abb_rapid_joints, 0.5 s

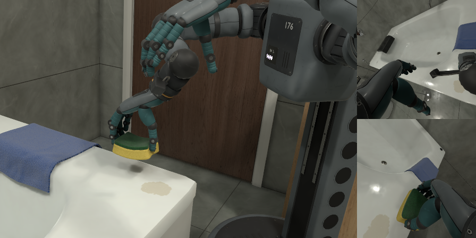R joints 83 13 -98 100 -129 102 -58, 451 -18 629, 0 1 -100, 82 -57 -1, 77, tips 15 -1 124, 21 92 125, 4 91 125, -13 87 121, -28 86 109. L joints 107 54 -73 125 81 -97 68, 405 149 848, 0 0 -100, -100 0 0, 96, tips 15 12 123, 21 -106 124, 4 -106 125, -13 -107 122, -28 -104 102. Torso joints 459. Camera 597 723 987, -30 -88 -36, -95 29 7
T_ROB_R: MoveAbsJ [83.3,12.7,-97.9,99.6,-129.3,101.7,-58.3], vmax, fine, tool0;
T_ROB_R: g_MoveTo 77.0;
T_ROB_R: Set_thumb [15.5,-0.7,123.8];
T_ROB_R: Set_index [20.8,91.7,125.3];
T_ROB_R: Set_middle [3.7,90.9,125.1];
T_ROB_R: Set_ring [-12.7,87.0,121.4];
T_ROB_R: Set_little [-28.0,86.3,109.2];
T_ROB_L: MoveAbsJ [106.9,53.9,-73.1,124.7,80.6,-96.9,68.4], vmax, fine, tool0;
T_ROB_L: g_MoveTo 96.0;
T_ROB_L: Set_thumb [15.0,12.0,123.1];
T_ROB_L: Set_index [21.1,-105.6,124.2];
T_ROB_L: Set_middle [4.0,-106.2,125.3];
T_ROB_L: Set_ring [-12.5,-106.9,121.5];
T_ROB_L: Set_little [-28.1,-104.4,102.2];
Set_torso [458.6];

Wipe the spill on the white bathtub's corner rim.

Stop;
